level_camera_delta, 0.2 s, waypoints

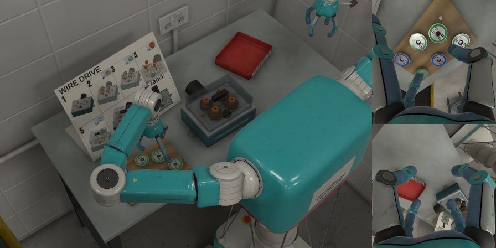R 449 1132 1253, -4 100 -3, -72 -5 -70, 73, tips 0 -43 123, 43 0 123, 0 43 123, -43 0 123. L -129 1310 899, 0 100 0, 81 0 59, 60, tips 0 37 124, 91 0 113, 0 -36 123, -92 0 112. Base. Camera 1453, -1 80 60, 100 1 0

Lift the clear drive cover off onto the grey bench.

R489499495495487510501t500499499i500500500m500500500r500500500 L500500500500500500501i503500497m500500500r496500496 B500500500
